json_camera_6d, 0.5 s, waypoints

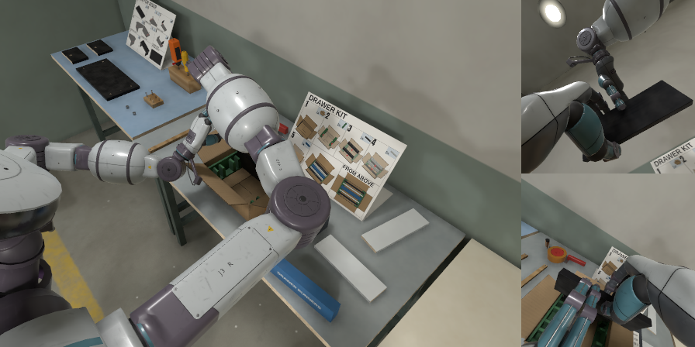R -56 -179 1127, -1 69 73, 77 -46 44, 10, tips 22 43 152, 30 73 154, 6 74 154. L -98 -181 1170, 79 -44 44, -2 69 72, 68, tips 22 -13 153, 30 -101 154, 6 -102 154. Base. Camera 1009, 0 -70 -71
{"right": {"position": [-0.056, -0.179, 1.127], "rotation": [-0.637, -0.566, 0.522, 0.770, -0.457, 0.444], "gripper": 0.010, "thumb": [0.022, 0.043, 0.152], "index": [0.030, 0.073, 0.154], "middle": [0.006, 0.074, 0.154]}, "left": {"position": [-0.098, -0.181, 1.170], "rotation": [0.619, 0.578, -0.531, -0.021, 0.689, 0.725], "gripper": 0.068, "thumb": [0.022, -0.013, 0.153], "index": [0.030, -0.101, 0.154], "middle": [0.006, -0.102, 0.154]}, "base": [0.000, 0.000, 0.000]}

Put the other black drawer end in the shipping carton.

{"right": {"position": [-0.057, -0.179, 1.127], "rotation": [-0.638, -0.566, 0.522, 0.770, -0.457, 0.445], "gripper": 0.000, "thumb": [0.024, 0.069, 0.142], "index": [0.029, 0.055, 0.147], "middle": [0.006, 0.065, 0.150]}, "left": {"position": [-0.098, -0.181, 1.169], "rotation": [0.618, 0.578, -0.533, -0.019, 0.689, 0.725], "gripper": 0.072, "thumb": [0.022, -0.011, 0.153], "index": [0.030, -0.103, 0.154], "middle": [0.006, -0.104, 0.154]}, "base": [0.000, 0.000, 0.000]}
